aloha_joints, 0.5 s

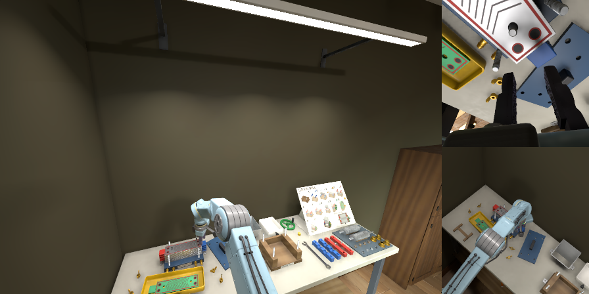R joints 0 56 13 66 -31 69 -64, 709 69 108, 0 0 -100, 86 -51 0, 30. Torso joints 582. Base. Camera 30 159 773, 94 -27 -21, -28 -96 0
[0.003, 0.983, 0.222, 1.158, -0.546, 1.199, -1.124, 0.41, 0.582, 0.000, 0.000, 0.000]

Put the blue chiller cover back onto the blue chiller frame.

[0.065, 1.015, 0.120, 1.169, -0.434, 1.133, -0.790, 0.41, 0.582, 0.000, 0.000, 0.000]
